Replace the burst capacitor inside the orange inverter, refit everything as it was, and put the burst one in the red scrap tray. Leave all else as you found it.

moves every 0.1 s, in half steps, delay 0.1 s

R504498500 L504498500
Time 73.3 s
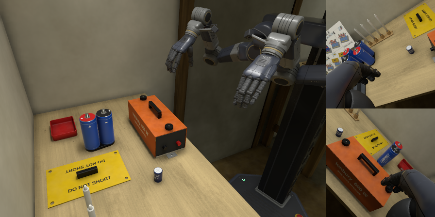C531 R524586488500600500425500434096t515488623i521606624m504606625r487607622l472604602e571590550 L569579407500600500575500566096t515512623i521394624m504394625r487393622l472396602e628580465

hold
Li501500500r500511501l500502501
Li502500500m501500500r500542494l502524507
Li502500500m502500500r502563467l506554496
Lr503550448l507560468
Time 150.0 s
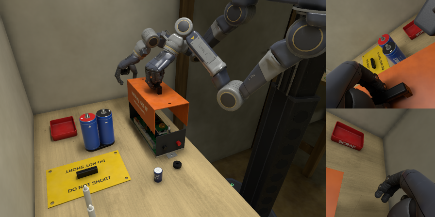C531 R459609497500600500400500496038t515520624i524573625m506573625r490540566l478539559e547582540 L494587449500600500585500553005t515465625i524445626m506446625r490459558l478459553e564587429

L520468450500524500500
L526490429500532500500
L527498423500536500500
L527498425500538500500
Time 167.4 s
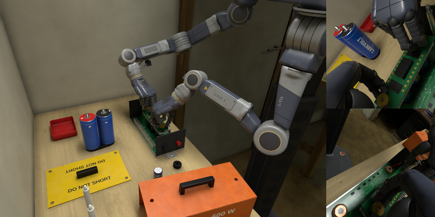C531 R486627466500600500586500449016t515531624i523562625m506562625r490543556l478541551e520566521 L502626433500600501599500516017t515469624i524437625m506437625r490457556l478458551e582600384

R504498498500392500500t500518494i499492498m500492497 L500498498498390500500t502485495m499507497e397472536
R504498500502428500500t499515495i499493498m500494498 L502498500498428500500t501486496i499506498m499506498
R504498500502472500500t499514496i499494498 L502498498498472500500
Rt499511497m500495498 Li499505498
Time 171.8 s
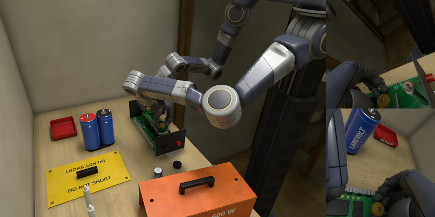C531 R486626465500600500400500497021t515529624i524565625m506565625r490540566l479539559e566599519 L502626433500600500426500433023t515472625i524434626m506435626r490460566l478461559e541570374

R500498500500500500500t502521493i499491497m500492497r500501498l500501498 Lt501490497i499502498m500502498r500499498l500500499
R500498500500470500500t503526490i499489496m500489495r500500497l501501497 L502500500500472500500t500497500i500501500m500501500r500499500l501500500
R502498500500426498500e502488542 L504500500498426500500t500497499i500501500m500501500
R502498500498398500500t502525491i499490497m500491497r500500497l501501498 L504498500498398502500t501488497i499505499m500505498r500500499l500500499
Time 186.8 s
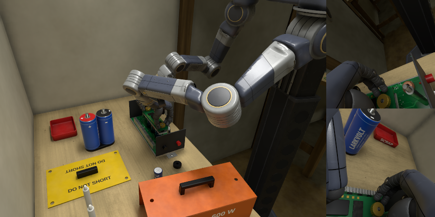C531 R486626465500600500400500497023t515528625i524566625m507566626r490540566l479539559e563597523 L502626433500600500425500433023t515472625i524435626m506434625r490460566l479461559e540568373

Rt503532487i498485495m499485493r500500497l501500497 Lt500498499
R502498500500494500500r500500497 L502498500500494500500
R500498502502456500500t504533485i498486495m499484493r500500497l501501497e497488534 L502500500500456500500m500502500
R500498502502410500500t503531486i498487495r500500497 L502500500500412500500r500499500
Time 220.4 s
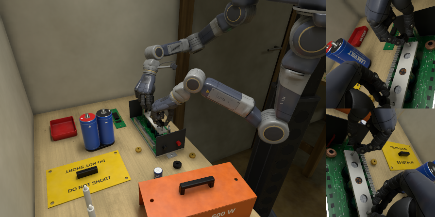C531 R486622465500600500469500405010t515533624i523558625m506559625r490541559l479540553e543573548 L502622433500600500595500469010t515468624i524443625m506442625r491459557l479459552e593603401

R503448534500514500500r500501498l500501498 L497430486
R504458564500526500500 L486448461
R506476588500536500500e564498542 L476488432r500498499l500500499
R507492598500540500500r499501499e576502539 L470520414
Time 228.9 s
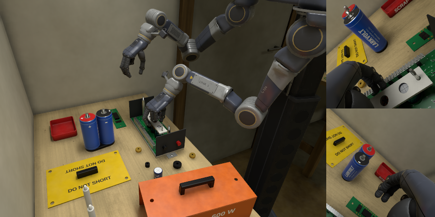C531 R472587471500600500416500446040t514519624i524574625m506574626r490540566l478539559e537579533 L494633449500600500589500545040t515481624i524427626m506426625r490460566l479460559e581599415

Li500506500m500505500
Lt500497500i500501499m500505500
Lt500500501i499503499m500501500
Lt501490498i499507498m500504498r500500499l500500499
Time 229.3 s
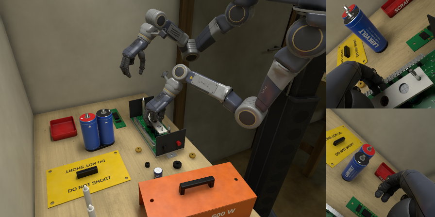C531 R471587471500600500416500446040t514519624i524574625m506574626r490540566l478539559e537579533 L494633449500600500589500545034t515479625i524430625m507430625r490460566l479460559e581599415

Lt501480495i499512498m499509497r500500497l500500497
Lt502475493i498514497m499512496
L504488498r500500497l501500497
L504472498t502476493i498516496m500513496r500500497
L502464500r500500497l501499498
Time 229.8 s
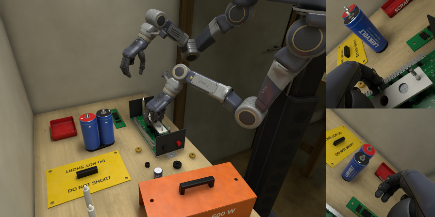C531 R471587471500600500416500446040t514519624i524574625m506574626r490540566l478539559e537579533 L494632449500600500589500545031t515477624i523431626m506431625r490460562l479460556e580599416

L502462500r500500497l500500498
L504462500
L504462500t502475493r500499497l500500498
L505452491
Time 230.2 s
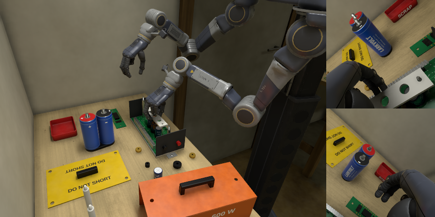C531 R471587471500600500416500446040t514519624i524574625m506574626r490540566l478539559e537579533 L494624449500600500589500545031t515477624i524432626m507431625r490460559l479460554e579598417

L508434481e493494513
L514434455r499499499l500499499
L523446424
L529454405
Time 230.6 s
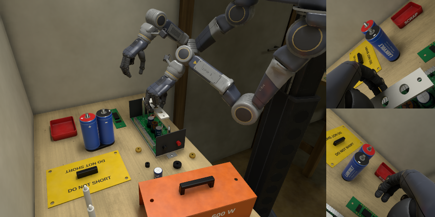C531 R472587472500600500416500446040t514519624i524574625m506574626r490540566l478539559e537579533 L496611442500600500589500545031t515477624i524432626m507432625r490459557l479459552e579598416

L531456403t502474492r500499499l500499499
L529458405
L530458407
R511514491 L529456405
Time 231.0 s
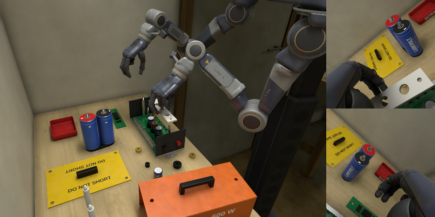C531 R472587471500600500416500446040t514519624i524574625m506574626r490540566l478539559e537579533 L502602421500600500589500545031t514477624i524432626m507432625r490458556l478458551e582601410

R524538478 L530456407
R537562464 L528460415
R546576456e551544481 L523466426
R550584453e556546477 L517474446
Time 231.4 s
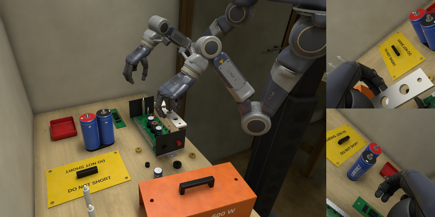C531 R477597466500600500416500446040t514519624i524574625m506574626r490540566l478539559e545587529 L508593402500600500589500545031t514477624i524432626m507432625r490458556l478458551e581601408

R550586453e562546472 L511484467
R550586453e564542470 L507492483
R550584453
R544580458
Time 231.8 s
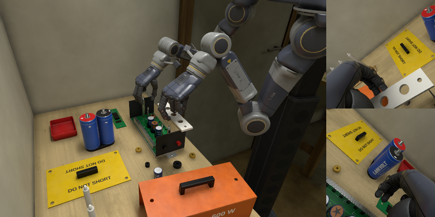C531 R488616455500600500416500446040t514519624i524574625m506574626r490540566l478539560e559596522 L510590395500600500589500545031t514477624i524432626m507432625r490458556l478458551e579600408

R535572467
R522558480 Lt504474492i498514496r500499500
R509544493
R504536500
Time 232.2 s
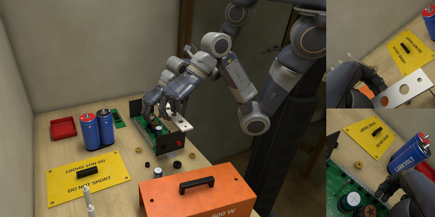C531 R494631449500600501416501446040t514519624i524574625m506574626r490540566l478539560e569600517 L510590395500600500589500545031t515477624i524432626m507432625r490458556l478458551e579600408

R502530502e514504499
R502520502
hold
hold
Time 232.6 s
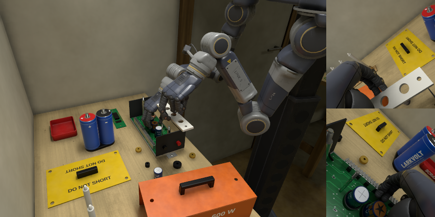C531 R494637449500600500416500446040t514519624i524574625m506574626r490540566l478539559e571601517 L510590395500600500589500545031t516477624i523432626m507432625r490457556l478458551e579600408

hold
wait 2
R500498502 L502500502
hold
hold
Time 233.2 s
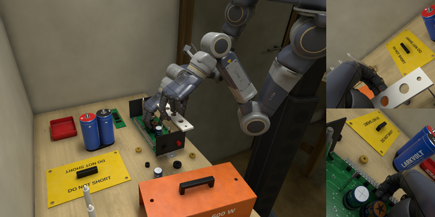C531 R494637449500600500416500446040t514519624i524574625m506574626r490540566l478539559e571601517 L510590396500600500589500545031t516477624i523432626m507432625r490457556l478458551e580600408

Rt501502500i500499500m500497499 Lt502474492i499514496
Rt501506500i500496500m500494499
hold
Rt500505500i500496500m500495500
Rt500504500i500496500m500496500
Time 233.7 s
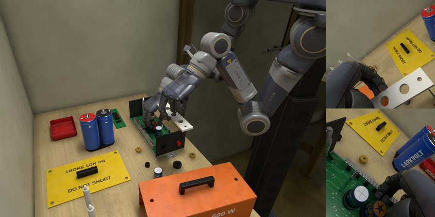C531 R494637449500600500416501446030t515524625i524571625m506569625r490540566l478539560e571601517 L510590396500600500589500545031t515477624i524432626m507432625r490457556l478458551e580600408

Rt500504500i500496500m500496500
Rt499500500i500496500m500500501
Rt500499500i500496500m500501500
Rt500503499i500499500m500499499
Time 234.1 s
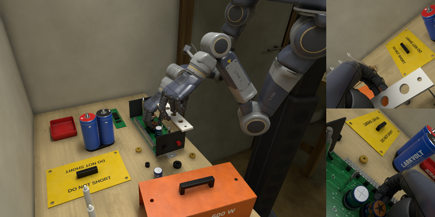C531 R494637449500600500416500446027t515525625i524566625m506567626r490540566l478539559e571601517 L510590396500600500589500545031t515477624i524432626m507432625r490457556l478458551e580600408

Rt501510498i500499499m500496498r500500499l501500499
Rt501513497i499497499m500495498r500500497l501500497
R502488500t501510498
R502474500t501510498i499495499m499494499r500500497l501500497
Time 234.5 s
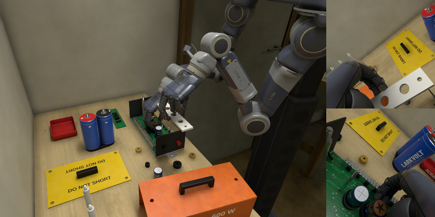C531 R494637449500600501416501446024t515528624i524567625m507567625r490540564l479539558e571601517 L510590396500600500589500545031t515477624i524432626m507432625r490457556l478458551e580600408

R502460500r500500497l501501498
R504452500l501501498
R502446500t500511497r500500497l500500498
R502442500t500512497i499494499m500494498l500500498
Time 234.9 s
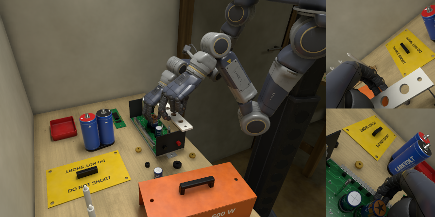C531 R494626449500600500416500446023t516528624i523566625m506566626r490540561l479540554e565599519 L510590396500600500589500545031t515477624i524432626m507432625r490457556l478458551e580600408

R502450500t500513496i499493498m500493497r500501497l500500498
R502464500t501514496l500501498
R502480500r500501498e483492510
Rr500501498l500501499
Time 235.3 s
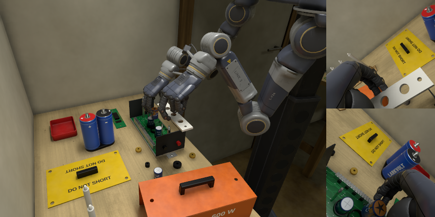C531 R494618449500600500416500446023t515528624i523566625m506565625r490541558l479540552e561598520 L510590396500600500589500545031t515477624i524432626m507432625r490457556l478458551e580600408

Rt500514496l500501499
hold
Rr499501499
hold
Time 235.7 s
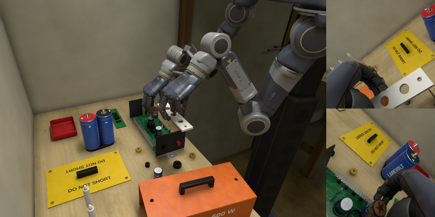C531 R494618449500600500416500446023t515528624i523566625m506565625r490542556l478541551e560597520 L510590396500600500589500545031t515477624i524432626m507432625r490457556l478458551e580600408

B501500502
B506501511
B514502527
B522503543
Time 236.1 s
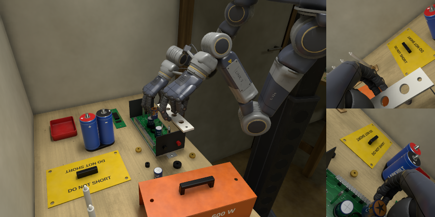C531 R492618445500600500418500443023t515528624i523566625m506565625r490542556l478542551e554597518 L510589392500600500587500548031t515477624i524432626m507432625r490457556l478458551e579600406

L495502494 B529504555
B534505563
B535505567
B534505566
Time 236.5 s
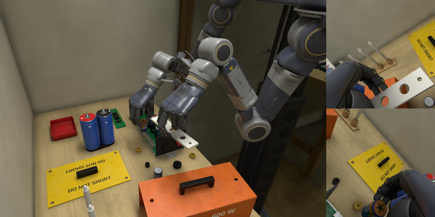C531 R482618421500600500428501431023t515528624i523566625m506565625r490542556l478542551e536597506 L509590372500600500579500562030t515477624i524432626m507432625r490457556l478458551e575600399

B532505561
B527504552
B519502538
B511501522
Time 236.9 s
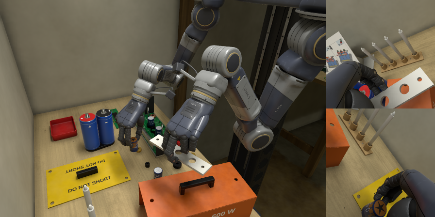C531 R477618395500600501441501419023t515528624i523566625m506565625r490542556l478542551e514597487 L512590351500600500566500575030t515477624i524432626m507432625r490457556l478458551e573600389

hold
hold
hold
hold
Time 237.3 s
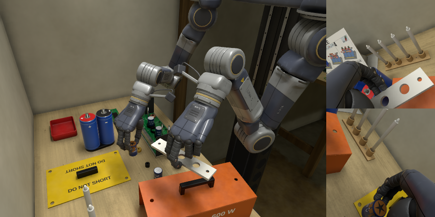C531 R478618392500600500443500418023t515528624i523566625m506565625r490542556l478542551e510597483 L513589349500600500565500576030t515477624i524432626m507432625r490457556l478458551e573600387

hold
hold
hold
hold
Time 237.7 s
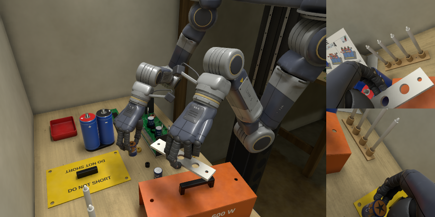C531 R477618391500600501443501418023t515528624i523566625m506565625r490542556l478542551e510597483 L513590348500600500565500576030t515477624i524432626m507432625r490457556l478458551e572600387

hold
hold
R502470500
R500436500
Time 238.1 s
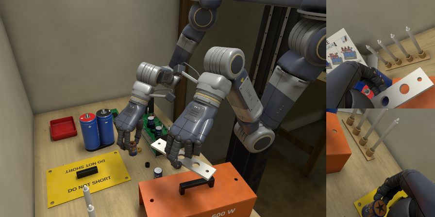C531 R477616392500600500443500418023t515528624i523566625m506565625r490542556l478542551e508597482 L513590348500600500565500576030t515477624i524432626m507432625r490457556l478458551e572600386

R500412502
R496402504
R479404516500504500500e430456484
R459416532500508500500e442458497
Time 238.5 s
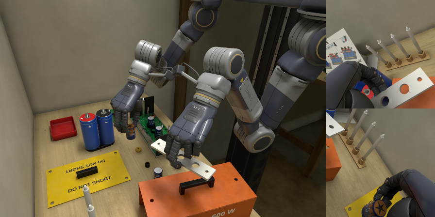C531 R476598392500600500443500418023t515528624i523566625m506565625r490542556l478542551e498592479 L513590348500600500565500576030t515477624i524432626m507432625r490457556l478458551e572600387

R436446546500512500500e465472515
R421474557500514500500
R415490562500514500500
R413496562500514500500
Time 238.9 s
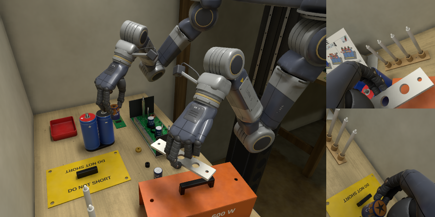C531 R461588403500600500436500424023t515528624i523566625m506565625r490542556l478542551e490585482 L513590348500600500565500576030t515477624i524432626m507432625r490457556l478458551e572600387

R413500560500516500500
R415500560500516502500e495488529
R415498560500514502500
R415498560500514500500
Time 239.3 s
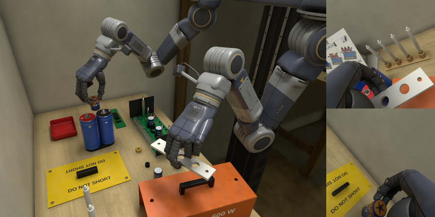C531 R439588418500600500426500432023t515528624i523566625m506565625r490542556l478542551e489583490 L513590348500600500565500576030t515477624i524432626m507432625r490457556l478458551e572600387

R415500560500516500500
R415498560500516502500
R415498562500514502500
R415498562500514502500e479472516
